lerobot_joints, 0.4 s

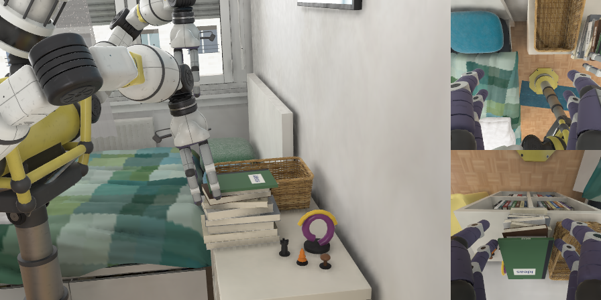R joints 121 5 -104 100 -71 71 158, 577 116 198, 17 7 -98, -38 92 0, 180, tips 29 -103 235, 29 103 235, -29 91 238, -29 -91 238. L joints 4 120 29 118 -47 101 -31, 402 517 430, 0 0 -100, 33 -94 0, 202, tips 29 117 235, 29 -117 234, -29 -117 234, -29 117 234. Torso joints 541. Camera 1059 -1249 763, -27 91 -30, 96 27 -6
{"right_j1.pos": 120.5, "right_j2.pos": 5.0, "right_j3.pos": -104.3, "right_j4.pos": 99.9, "right_j5.pos": -71.2, "right_j6.pos": 71.3, "right_j7.pos": 157.8, "right_grip.pos": 89, "right_thumb_x.pos": 29.5, "right_thumb_y.pos": -103.2, "right_thumb_z.pos": 234.8, "right_index_x.pos": 29.5, "right_index_y.pos": 102.7, "right_index_z.pos": 235.1, "right_middle_x.pos": -29.5, "right_middle_y.pos": 91.4, "right_middle_z.pos": 237.9, "right_ring_x.pos": -29.5, "right_ring_y.pos": -91.2, "right_ring_z.pos": 237.8, "left_j1.pos": 4.2, "left_j2.pos": 119.8, "left_j3.pos": 29.4, "left_j4.pos": 118.5, "left_j5.pos": -47.1, "left_j6.pos": 101.0, "left_j7.pos": -30.9, "left_grip.pos": 100, "left_thumb_x.pos": 29.5, "left_thumb_y.pos": 116.9, "left_thumb_z.pos": 234.5, "left_index_x.pos": 29.5, "left_index_y.pos": -116.9, "left_index_z.pos": 234.5, "left_middle_x.pos": -29.5, "left_middle_y.pos": -116.9, "left_middle_z.pos": 234.5, "left_ring_x.pos": -29.5, "left_ring_y.pos": 116.9, "left_ring_z.pos": 234.5, "t1.pos": 540.8}

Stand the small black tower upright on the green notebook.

{"right_j1.pos": 120.7, "right_j2.pos": 5.1, "right_j3.pos": -103.9, "right_j4.pos": 99.7, "right_j5.pos": -70.9, "right_j6.pos": 71.6, "right_j7.pos": 157.0, "right_grip.pos": 90, "right_thumb_x.pos": 29.5, "right_thumb_y.pos": -103.2, "right_thumb_z.pos": 234.8, "right_index_x.pos": 29.5, "right_index_y.pos": 103.2, "right_index_z.pos": 235.0, "right_middle_x.pos": -29.5, "right_middle_y.pos": 102.4, "right_middle_z.pos": 234.9, "right_ring_x.pos": -29.5, "right_ring_y.pos": -102.2, "right_ring_z.pos": 234.8, "left_j1.pos": 4.2, "left_j2.pos": 119.8, "left_j3.pos": 29.4, "left_j4.pos": 118.5, "left_j5.pos": -47.1, "left_j6.pos": 101.0, "left_j7.pos": -30.9, "left_grip.pos": 100, "left_thumb_x.pos": 29.5, "left_thumb_y.pos": 116.9, "left_thumb_z.pos": 234.5, "left_index_x.pos": 29.5, "left_index_y.pos": -116.9, "left_index_z.pos": 234.5, "left_middle_x.pos": -29.5, "left_middle_y.pos": -116.9, "left_middle_z.pos": 234.5, "left_ring_x.pos": -29.5, "left_ring_y.pos": 116.9, "left_ring_z.pos": 234.5, "t1.pos": 540.8}
